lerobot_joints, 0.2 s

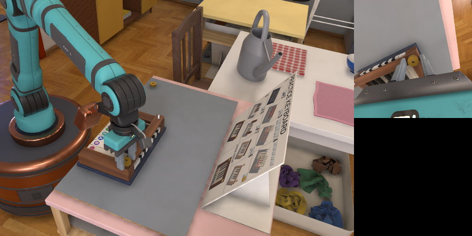R joints 19 19 83 0 78 167, 803 -257 90, 0 0 -100, -10 -100 0, 36. Camera 1153 -713 731, -32 70 -64, 88 47 8
{"j1.pos": 19.1, "j2.pos": 18.9, "j3.pos": 83.1, "j4.pos": -0.1, "j5.pos": 77.7, "j6.pos": 166.7, "grip.pos": 33}

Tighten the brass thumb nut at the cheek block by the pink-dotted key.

{"j1.pos": 19.1, "j2.pos": 18.9, "j3.pos": 83.1, "j4.pos": -0.1, "j5.pos": 77.8, "j6.pos": 156.1, "grip.pos": 33}
